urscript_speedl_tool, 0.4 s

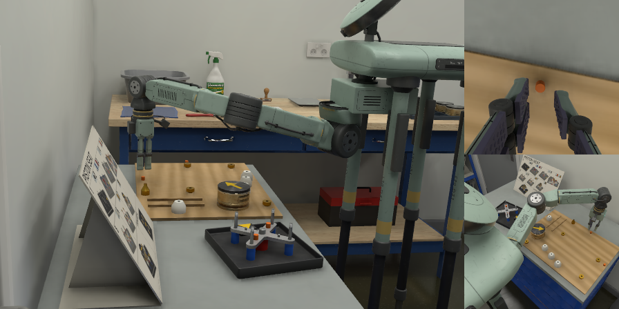R -261 497 1745, 1 100 0, -37 0 93, 25. Base. Camera 1415, 1 25 97, 100 -5 0

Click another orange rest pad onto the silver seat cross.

speedl(in_tool([-0.001, 0.001, 0.017, 0.00, 0.00, 0.00]), a=5)
rq_move(202)
set_base([0.000, 0.000, 0.000])
